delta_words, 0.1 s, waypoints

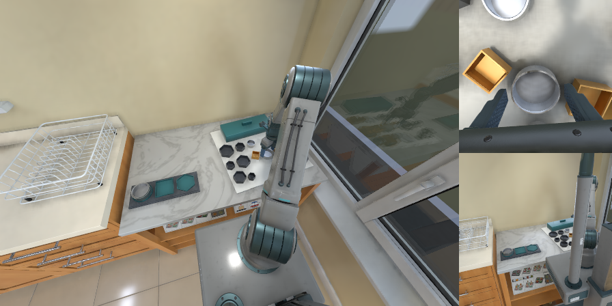R 225 690 579, 1 100 0, 79 0 61, 78. Base. Head -15 51. Camera 735, 0 77 64, 100 0 0

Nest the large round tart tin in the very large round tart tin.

R right 0 tipaway 0 close 15 B500500500 E504498
